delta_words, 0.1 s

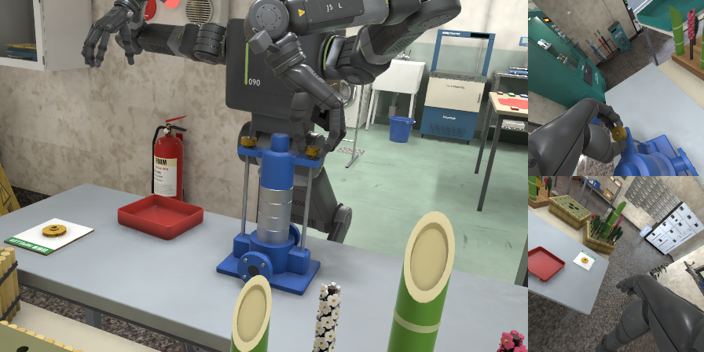R -377 132 1251, 0 100 0, -50 0 -86, 96, tips 15 -12 123, 21 106 124, 4 106 125, -13 107 122, -28 104 102. L 100 202 785, -1 100 0, -97 0 25, 18, tips 15 -30 124, 24 -64 125, 6 -62 125, -10 -43 56, -22 -42 51. Base. Camera 455, 2 31 95, 100 -7 0

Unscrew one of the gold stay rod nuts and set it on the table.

R right 0 tipaway 0 L left 1 up 1 near 1 ccw 19 close 15t504479493i498511496m500507497r500500500l500500500 B500500500
